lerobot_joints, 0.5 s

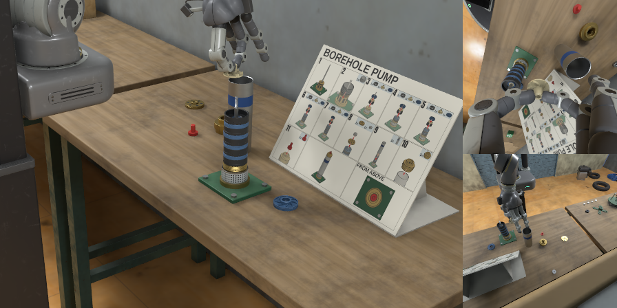R joints -23 8 -33 134 -18 37 -40, 446 -102 248, 10 -17 -98, 88 47 1, 10, tips 0 -20 158, 30 99 175, 0 13 160, -30 99 175. Torso joints 794. Base. Camera -523 -1358 806, 55 71 -44, 80 -60 2
{"j1.pos": -23.4, "j2.pos": 7.9, "j3.pos": -33.4, "j4.pos": 134.4, "j5.pos": -17.8, "j6.pos": 36.9, "j7.pos": -39.9, "grip.pos": 6, "thumb_x.pos": 0.0, "thumb_y.pos": -20.2, "thumb_z.pos": 157.6, "index_x.pos": 30.3, "index_y.pos": 99.5, "index_z.pos": 174.8, "middle_x.pos": 0.0, "middle_y.pos": 12.7, "middle_z.pos": 160.1, "ring_x.pos": -30.3, "ring_y.pos": 99.0, "ring_z.pos": 175.1, "t1.pos": 794.3, "forward.pos": 0.0, "left.pos": 0.0, "turn_left.pos": 0.0}

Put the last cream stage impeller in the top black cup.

{"j1.pos": -16.8, "j2.pos": 4.7, "j3.pos": -39.1, "j4.pos": 137.9, "j5.pos": -20.7, "j6.pos": 35.6, "j7.pos": -41.6, "grip.pos": 0, "thumb_x.pos": 0.0, "thumb_y.pos": -17.1, "thumb_z.pos": 156.4, "index_x.pos": 30.3, "index_y.pos": 99.2, "index_z.pos": 174.9, "middle_x.pos": 0.0, "middle_y.pos": 6.9, "middle_z.pos": 157.5, "ring_x.pos": -30.3, "ring_y.pos": 98.9, "ring_z.pos": 175.2, "t1.pos": 794.3, "forward.pos": -0.2, "left.pos": 0.0, "turn_left.pos": 0.0}
